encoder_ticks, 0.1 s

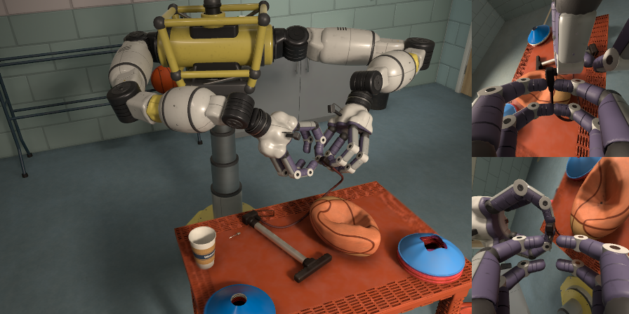R joints 82 -5 -77 62 -66 64 -78, 657 376 940, -27 71 -65, 62 -38 -68, 24, tips 29 -25 211, 29 25 210, -29 25 210, -29 -24 210. L joints 55 83 -56 127 -107 45 -105, 693 443 912, 64 -37 -67, -74 -55 -40, 10, tips 29 18 209, 29 -18 210, -29 -1 206, -29 18 206. Torso joints 545. Camera 1855 216 1639, -86 -7 -50, -6 100 -4
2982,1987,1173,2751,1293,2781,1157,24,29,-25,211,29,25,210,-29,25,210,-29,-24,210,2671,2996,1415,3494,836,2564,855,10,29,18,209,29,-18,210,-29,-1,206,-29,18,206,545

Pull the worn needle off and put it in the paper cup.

2978,1980,1168,2749,1286,2772,1160,24,29,-25,211,29,25,211,-29,25,211,-29,-25,211,2671,2997,1414,3494,837,2562,854,0,29,-1,197,29,13,190,-29,23,188,-29,-8,191,545
